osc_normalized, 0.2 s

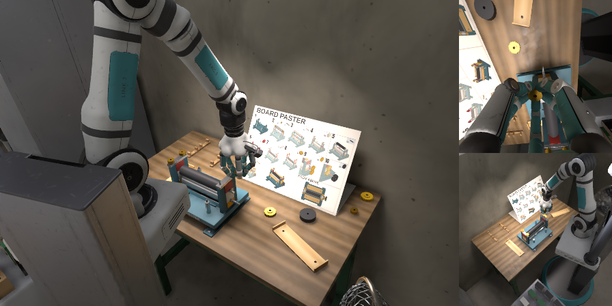R 400 -152 200, 0 0 -100, -14 99 0, 20, tips 0 -16 147, 14 -5 146, 11 15 147, -11 16 147, -18 -5 147. Base. Camera -377 -472 841, 76 34 -56, 35 -93 -9

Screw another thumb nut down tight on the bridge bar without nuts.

[-0.096, 0.121, 0.115, -0.008, -0.007, 0.502, 0.93, 0.000, 0.000, 0.000, 0.000, 0.000, 0.000, 0.000, 0.000, 0.000, 0.000, 0.000, 0.000, 0.000, 0.000, 0.000, 0.000, 0.000, 0.000]
